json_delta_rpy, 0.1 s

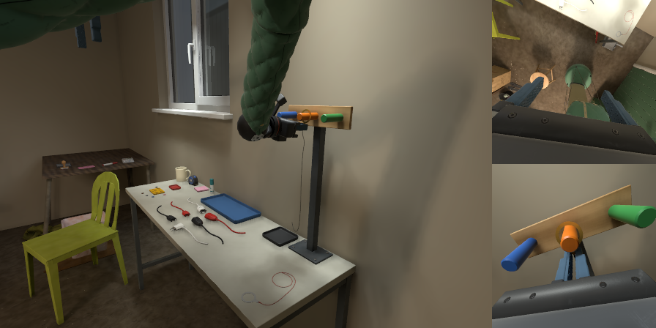R 1017 -125 488, 98 -17 -6, -18 -98 -13, 8. L 502 210 723, 0 0 -100, 0 -100 0, 110. Camera 251 -611 570, 70 68 -23, 70 -72 0

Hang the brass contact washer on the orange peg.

{"right": {"position": {"x": 0.8, "y": -0.4, "z": -1.2}, "grip": 0.00}}
